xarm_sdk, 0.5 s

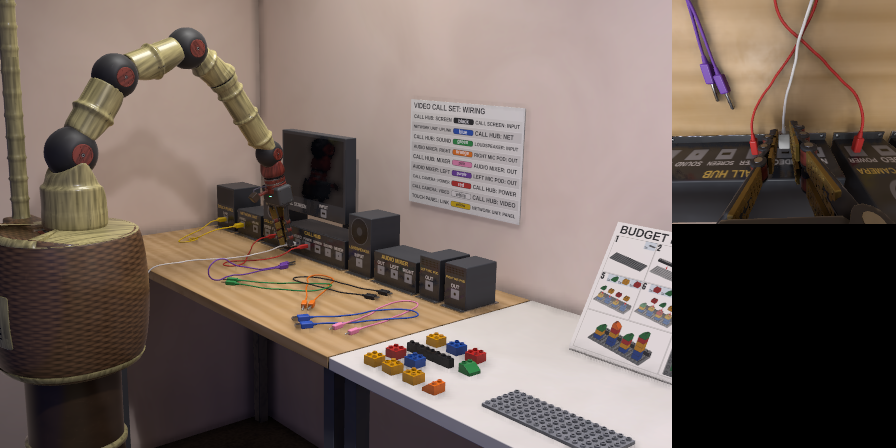R 721 7 855, 21 -3 -98, 7 100 -1, 18. Base. Camera -859 -1937 1451, 66 72 -21, 74 -68 0
arm.set_servo_cartesian([720.6, 6.9, 854.9, -179.4, 12.4, 176.0])
arm.set_gripper_position(113)
base.move(0.0, 0.0, 0.0)

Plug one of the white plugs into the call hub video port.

arm.set_servo_cartesian([731.0, 6.6, 855.1, -179.3, 12.6, 176.0])
arm.set_gripper_position(0)
base.move(0.1, 0.1, 0.0)
